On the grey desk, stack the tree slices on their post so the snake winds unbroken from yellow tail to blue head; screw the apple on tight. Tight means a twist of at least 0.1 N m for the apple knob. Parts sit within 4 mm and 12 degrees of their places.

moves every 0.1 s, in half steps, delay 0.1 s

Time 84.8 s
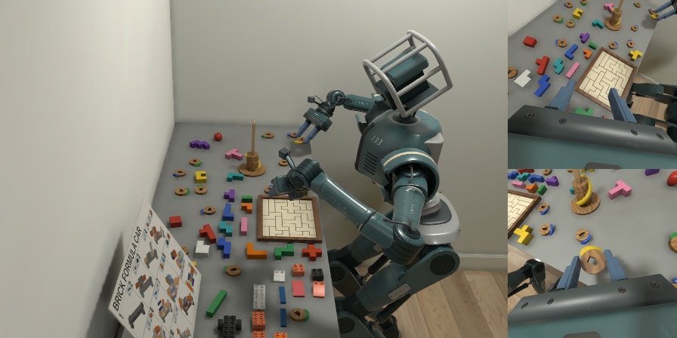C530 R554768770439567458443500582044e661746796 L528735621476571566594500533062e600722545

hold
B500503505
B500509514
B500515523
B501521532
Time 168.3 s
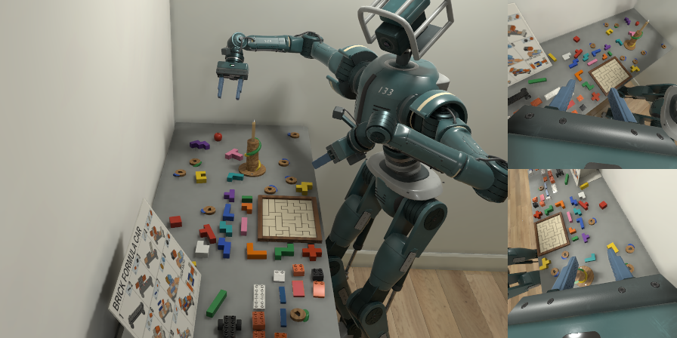C530 R483712739487572432402501519055e560681801 L551688587451571550572500570062e648676548

R481502502502536500500
R487500501502522500500
hold
R498502500
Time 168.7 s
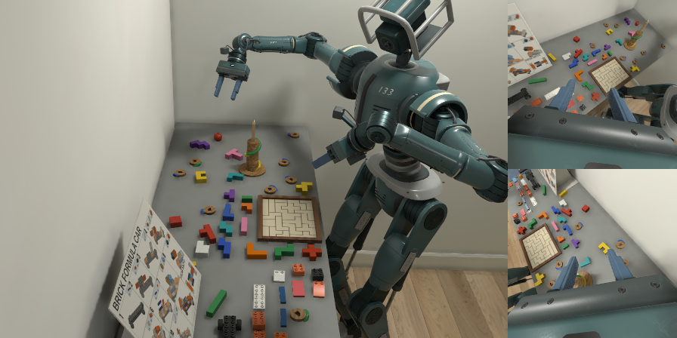C530 R479712740474573437408500539055e563682802 L551687587451571550572500570062e648676548

hold
hold
hold
R492504500500516498500
R481508502500532498500
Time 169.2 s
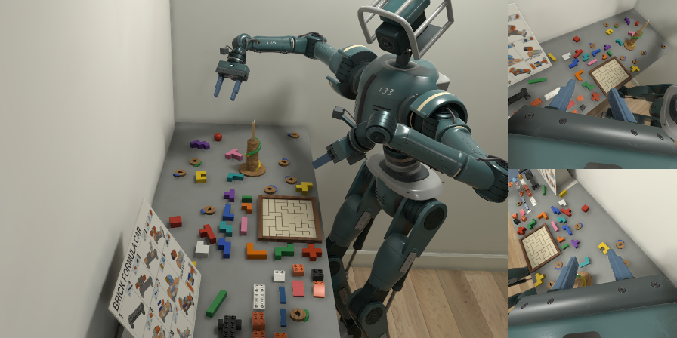C530 R479712739474573437408500539055e563681802 L551687587451571550572500570062e648676548

R479512503502536500500
R477514503502536500500
R477518503500538498500
R477520503500538498500
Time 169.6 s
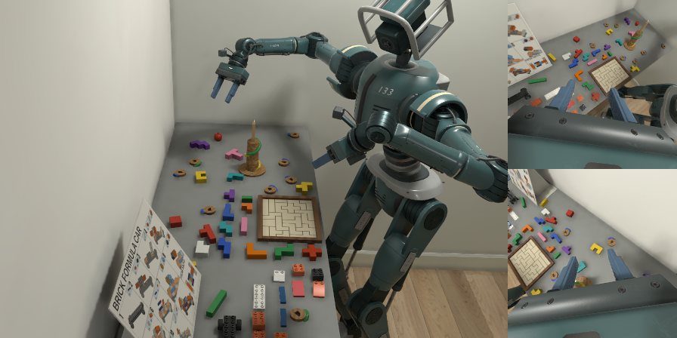C530 R475715740459574447421500561055e564681803 L551687587451571550572500570062e648676548

R476524505502536499500
R476528505502538499500
R476532505500538498500
R476534505500538498500
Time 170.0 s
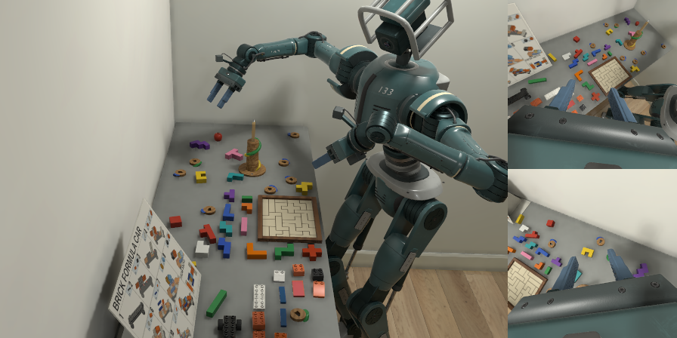C530 R469720741447575461441500581055e563680802 L551687587451571550572500570062e648676548

R476538507500538498500
R476540507500538498500
R476544507500538498500
R476548507502538500500
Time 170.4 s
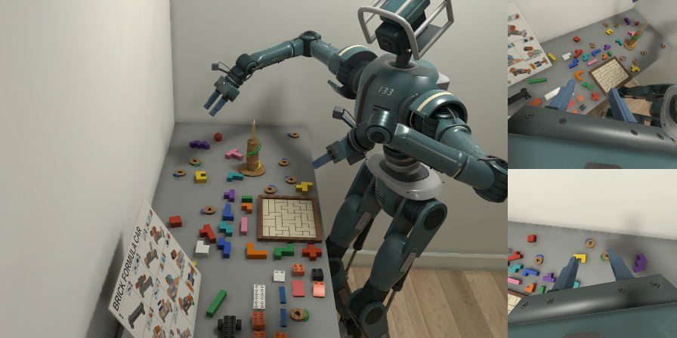C530 R464728742439576478466500594055e557679800 L551687587451571550572500570062e648676548

R478552507502538499500
R477552509500538498500e451490474
R477554509499538498500e449490470 Le500500500
R479558510499538498500e447492463 Le499504498
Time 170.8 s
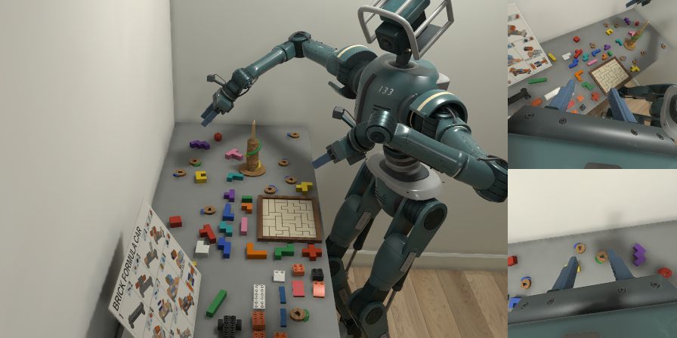C530 R459739744436577497494499600055e548678795 L551687587451571550572500570062e648675548

R480560508500538498500e445502461
R480562508500538498500e445504454
R482560508500538500500
R484560509500538500500
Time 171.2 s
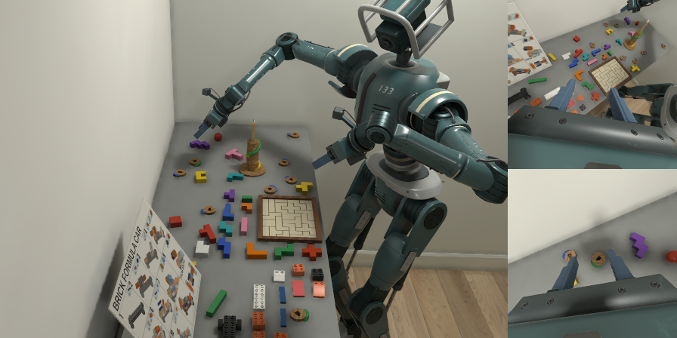C530 R454753746439578515522499597055e535677786 L551688587451571550572500570062e648677548

R486560509499538498500
R488556507499536498500
R492552506499536498500
R495546505499536498500
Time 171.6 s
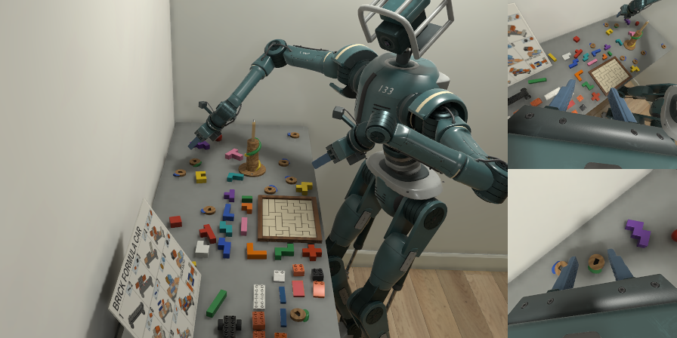C530 R451766748446578531549499587055e526682775 L551687587451571550572500570062e648677548

R495532503500530500500
R498518501500520500500e482508469
R501508502498510500500
hold
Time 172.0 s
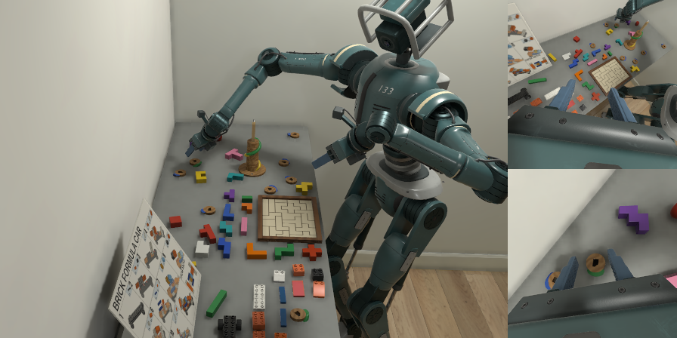C530 R450773749455579542567499574055e521686766 L551688587451571550572500570062e648677548

R500500500500500500500
hold
R500502500
R500520500
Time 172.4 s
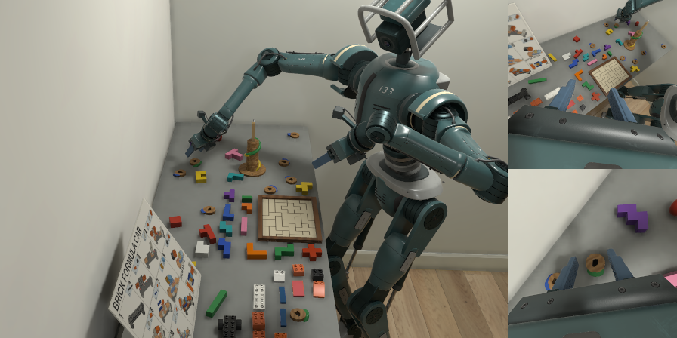C530 R450773749455579542568499573055e520686766 L551687587451571550572500570062e648677548

R500540500
R500544500
R500536500
R500522498
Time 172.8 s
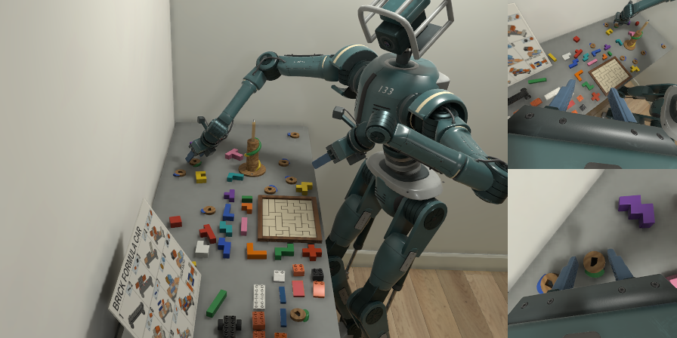C530 R450780749455579542568499573055e519689763 L551687587451571550572500570062e648677548

R500510500
R500502500
hold
R500500500500500500480
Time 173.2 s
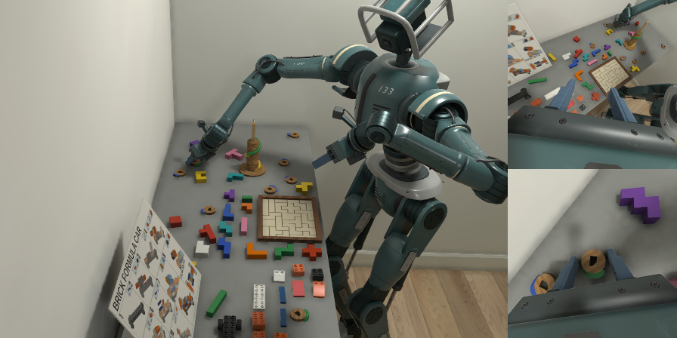C530 R450783749455579542568499573055e519691762 L551687587451571550572500570062e648677548

hold
hold
hold
hold
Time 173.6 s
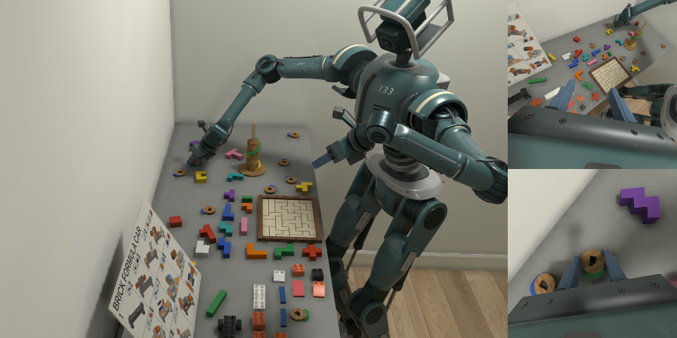C530 R450783749455579542568499573042e519691762 L551687587451571550572500570062e648677548

hold
R500500500500500500493
R500500500500500500504
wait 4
R504478501500494500490
R507452504500486500500
R514424509500476500500
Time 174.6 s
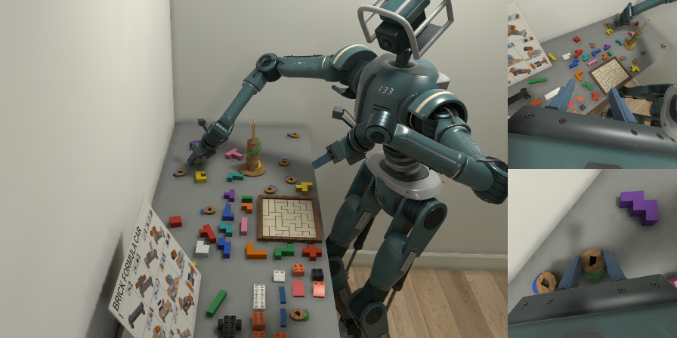C530 R451780749454579541566499576041e520690763 L551688587451571550572500570062e648677548

R526408512500470500500
R534402512500464500500e562452588
R539408511500462500500e571464584
R541418507500462498500e577480575
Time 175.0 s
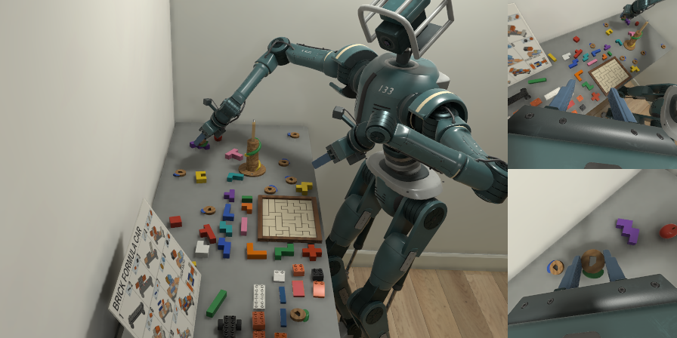C530 R457760751445579528546499589040e530680780 L551687587451571550572500570062e648677548

R542428504500462498500
R541436499500462500500
R542442497500462500500
R540450497500462500500
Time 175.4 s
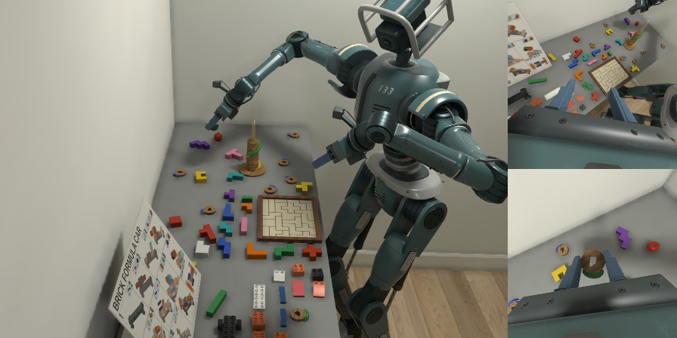C530 R466744751440579512518499598040e547678795 L551687587451571550572500570062e648677548

R538458494500460500500
R539464493500460500500
R537468492500462500500e559518520
R535472492500462500500
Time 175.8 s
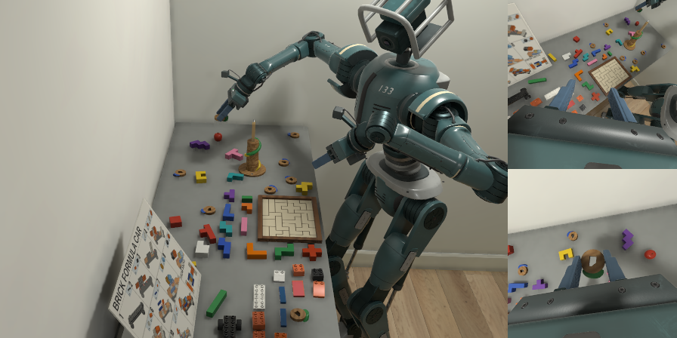C530 R475735750439579494489499599040e562680802 L551688587451571550572500570062e648677548

R535476492500460500500
R532480493500460500500
R532484493500462500500
R530488493500462498500
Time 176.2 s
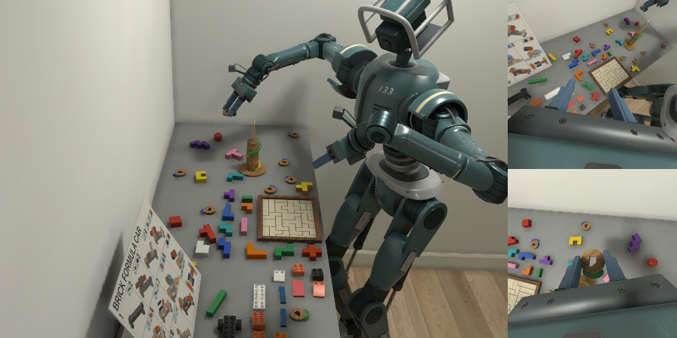C530 R482730748444579476461500592040e573682805 L551687587451571550572500570062e648677548

R528488494500460498500
R528490494500460500500e518512500
R528494496500460500500
R526496496500460500500
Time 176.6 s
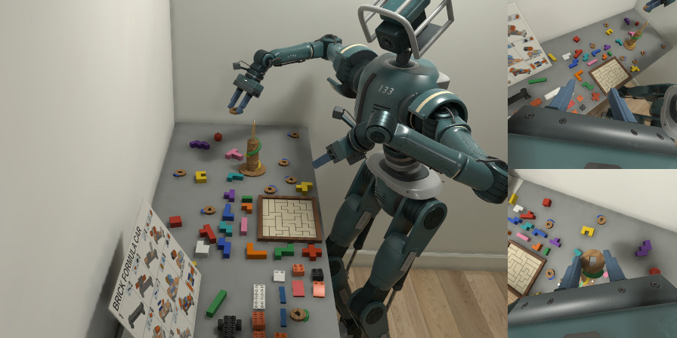C530 R489728747454580461436500576040e579684806 L551687587451571550572500570062e648677548

R523496497500460500500
R521496497500462500500
R523498499500462500500
R523500499500460500500e492508498
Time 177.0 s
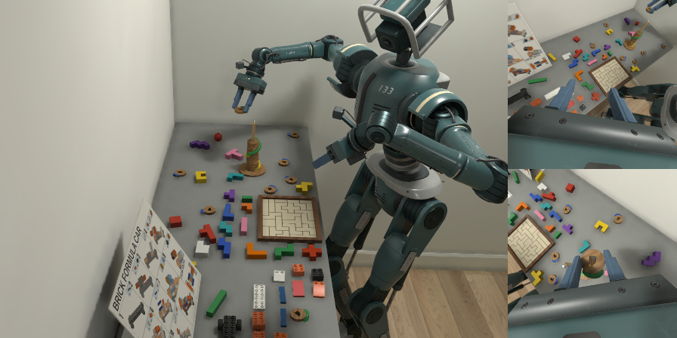C530 R494727746468579449416501554040e580685806 L551688587451571550572500570062e648677548

R520500501500460500500e486510497
R516500502500462500500
R518502502502462500500
R518502502502462500500
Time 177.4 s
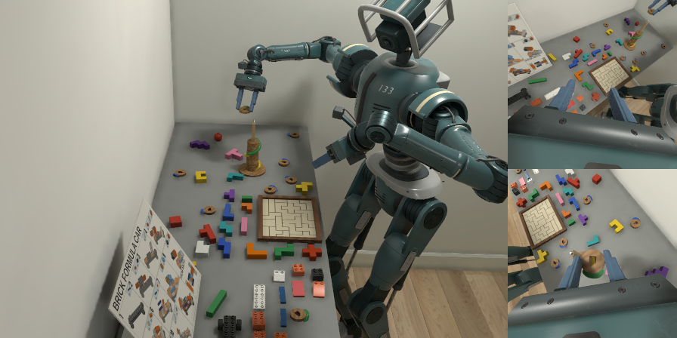C530 R498727746484579441404501527040e578686805 L551687587451571550572500570062e648676548

R516502504500462500500
R514504503500460500500
R514504503500460500500
R512502501500462500500
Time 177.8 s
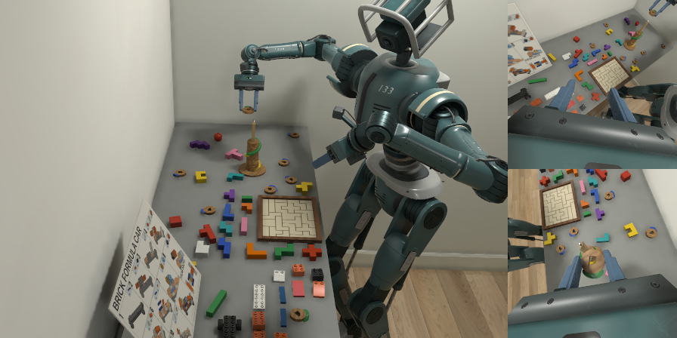C530 R502727747502579439400501498040e573684805 L551687587451571550572500570062e648677548

R512502501500464500500
R509502498500470500500
R505500497500478500500
R503500497
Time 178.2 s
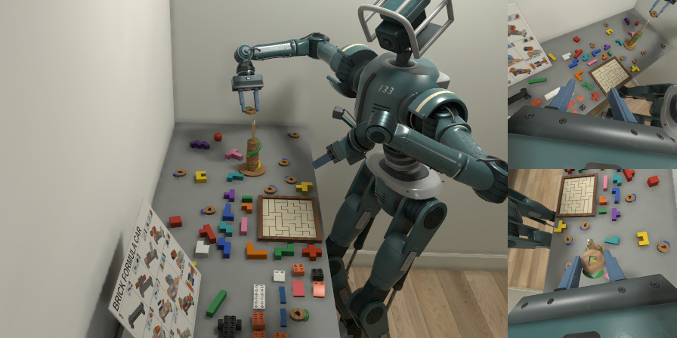C530 R504728747517579441404501473040e566682803 L551687587451571550572500570062e648677548

R500500498500498500500
hold
hold
R507500479500500500504
R513500460e500504500
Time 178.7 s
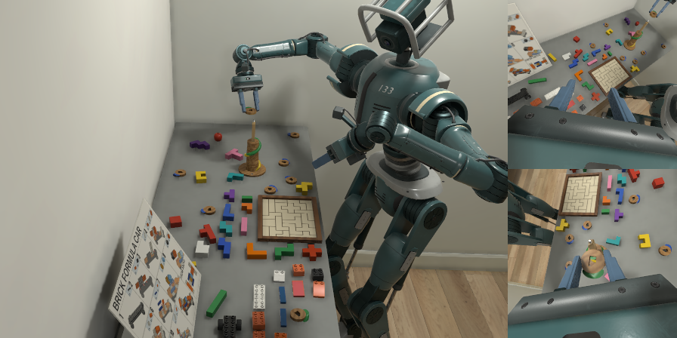C530 R504728747519579442404501470040e565681803 L551687587451571550572500570062e648677548

R515500454e498504500
R512504458e496500499
R508512473e496498499
R505518487e500500500
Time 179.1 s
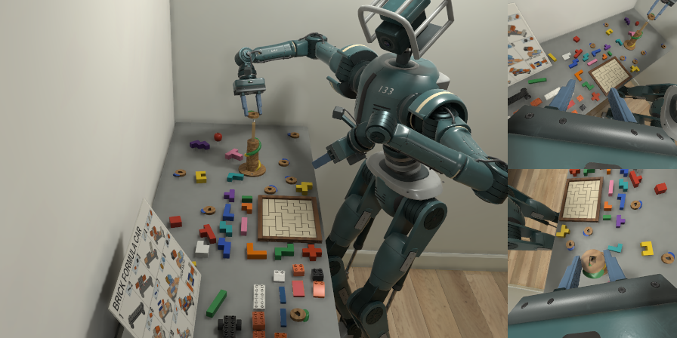C530 R507728738519579442404501470041e564681803 L551687587451571550572500570062e648677548

R501520496
R500522500
R500524500
R500524500
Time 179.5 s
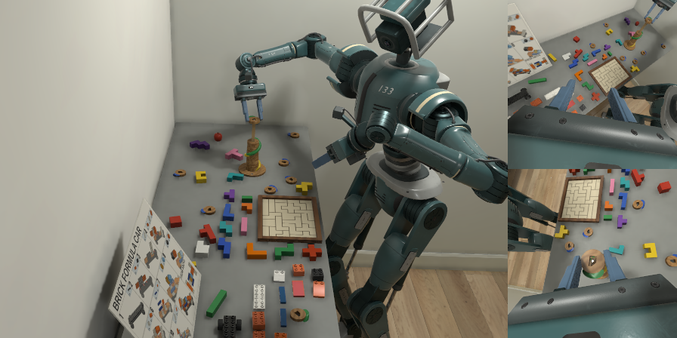C530 R507732736519579442404501470041e564681802 L551687587451571550572500570062e648677548

R500528500
R500534502
R500548502
R500560500
